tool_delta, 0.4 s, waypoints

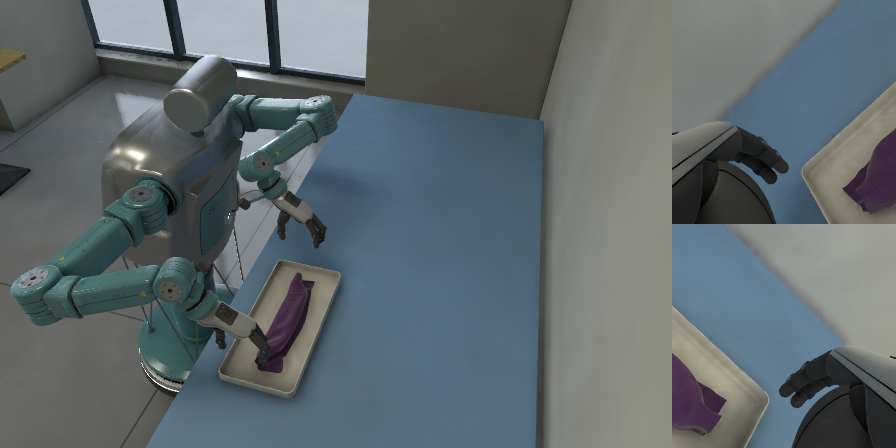R -193 937 680, 2 100 -1, 96 -2 -29, 79, tips 15 0 124, 21 94 126, 4 94 126. L -91 937 1022, 2 100 -1, -96 2 29, 79, tips 15 0 124, 21 -94 126, 4 -94 125. Base. Camera 1060, 0 66 76, 100 0 0

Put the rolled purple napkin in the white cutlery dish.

R489488478502500500517t500488498i500512499m500513500 L490513477498500500517t500512498i500488499m500488500 B500500500
